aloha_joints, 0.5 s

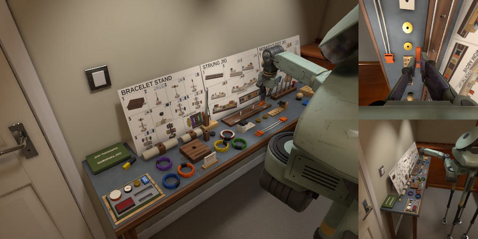R joints 100 102 -86 73 -86 89 -106, 530 -575 925, 8 -17 -98, 98 -16 11, 11. Torso joints 618. Base. Camera 162 450 1474, 58 -61 -54, -74 -67 -5
[1.737, 1.788, -1.506, 1.281, -1.498, 1.550, -1.842, 0.09, 0.618, 0.000, 0.000, 0.000]

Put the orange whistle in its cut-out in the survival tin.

[1.990, 1.816, -1.413, 1.994, -1.745, 1.322, -1.308, 0.06, 0.617, 0.000, 0.000, 0.000]
